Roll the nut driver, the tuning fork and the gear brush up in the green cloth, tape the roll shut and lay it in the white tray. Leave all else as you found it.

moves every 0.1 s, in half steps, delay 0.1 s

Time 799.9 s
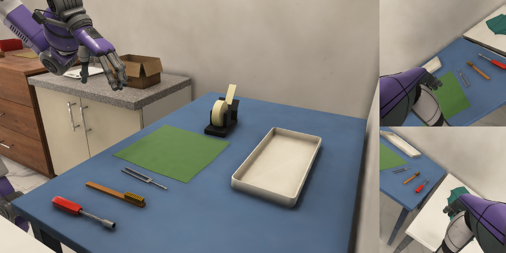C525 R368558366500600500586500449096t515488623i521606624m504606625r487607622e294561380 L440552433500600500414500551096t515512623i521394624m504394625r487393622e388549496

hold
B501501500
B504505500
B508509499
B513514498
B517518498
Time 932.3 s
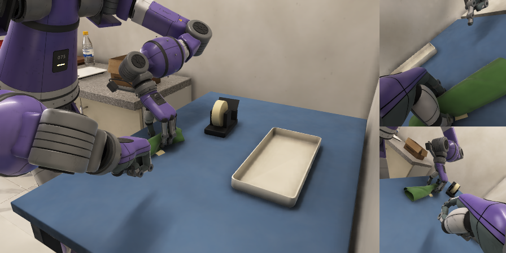C525 R472583365513597522535475590000t533578594i529610621m505540564r490538559e394541360 L478595432500600500421500561024t515480625i524440626m506442625r490460563e503534507

L496502501
L497502503r500500497
L497502503i498508498
L497502503r500499497
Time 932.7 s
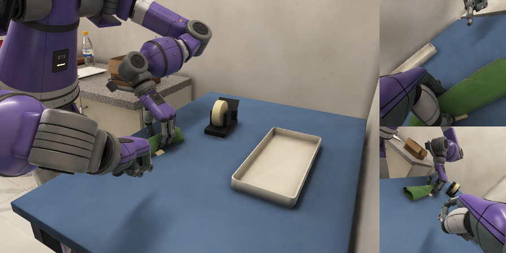C525 R472583365513597522535475590000t533578594i529610621m505540564r490538559e394541360 L477595433500600500421500561023t515479625i524440626m507443626r490460559e503535507

L497502503t501486497
L497502503r500499498
L497502503r500499499
L497502503r500499499
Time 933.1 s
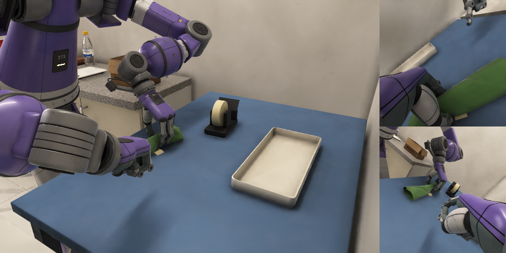C525 R472583365513597522535475590000t533578594i529610621m505540564r490538559e394541360 L477595433500600500421500561023t515479624i524440626m507443626r490459557e503535508

L497502503r500498499
L497502503
hold
L497502503m499506497
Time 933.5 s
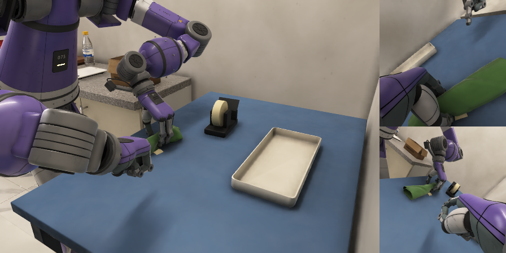C525 R472583365513597522535475590000t533578594i529610621m505540564r490538559e394541360 L476595434500600500421500561023t515479624i524440626m507443626r490457556e503535508

hold
L497502503
hold
L498502501
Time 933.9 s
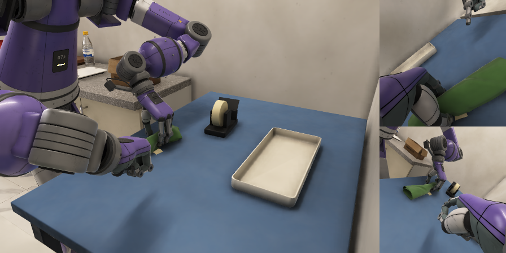C525 R472583365513597522535475590000t533578594i529610621m505540564r490538559e394541360 L476595434500600500421500561023t515479624i524440626m506443626r490456556e503536508

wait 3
L498496501
L498490501
L500484500t501487498
L502480499
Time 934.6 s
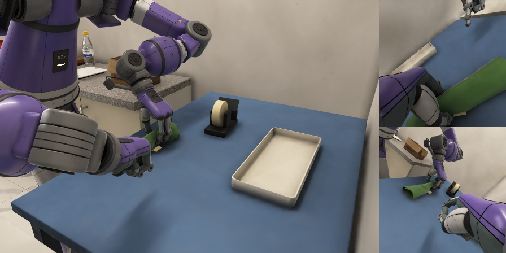C525 R472583365513597522535475590000t533578594i529610621m505540564r490538559e394541360 L475594434500600500421500561018t515477624i523444625m506444625r490456556e503535508

L502476499
L500474500t500489498i500505498m500506498
L500474500e507484496
L500478500e507484496
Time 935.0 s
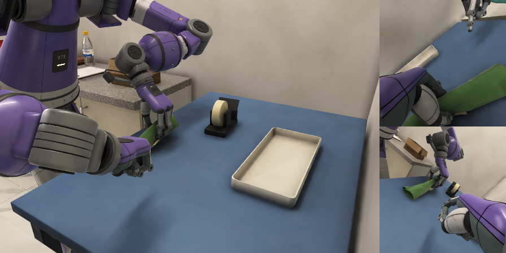C525 R472583365513597522535475590000t533578594i529610621m505540564r490538559e394541360 L475589434500600500421500561017t515476624i524444625m506444625r490456556e504534508

L499488498i499506499
Lt501488498
L500498500m499506498
Lt501487498i498506498
